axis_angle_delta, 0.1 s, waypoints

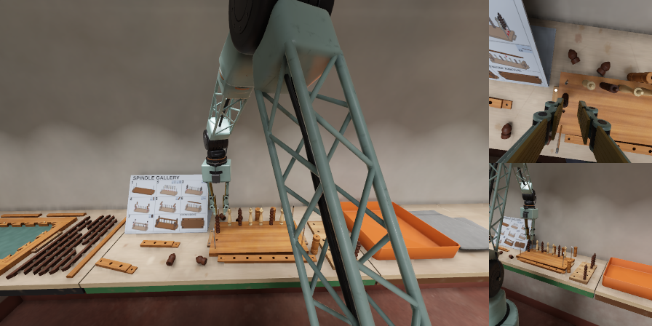R 725 51 1006, 0 0 -100, -33 -94 0, 32. Base. Head -21 20. Camera 67 177 1482, 88 -34 -34, -36 -93 0

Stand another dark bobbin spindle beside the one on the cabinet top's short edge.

position: -2.4 -6.5 0.9; rotation: 0.54 -0.33 0.77 0.1
base: 0.0 -0.1 0.0
head: 0.4 0.0
